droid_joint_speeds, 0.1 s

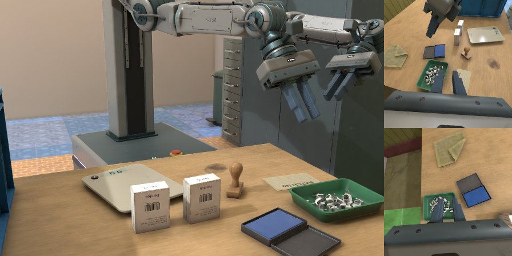R joints 50 -16 38 -16 -53 -153, 857 -33 209, 58 5 -81, -16 -97 -17, 18. L joints 48 5 38 -123 82 -102, 778 137 217, 15 -79 -60, -98 -5 -17, 18. Torso joints 497. Camera 1373 -608 390, -82 50 -27, 52 85 0

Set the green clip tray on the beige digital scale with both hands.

[-0.01, 0.00, 0.01, 0.00, 0.00, 0.00, 0.83, 0.00, 0.00, -0.03, 0.00, -0.01, -0.02, 0.83, -0.087]
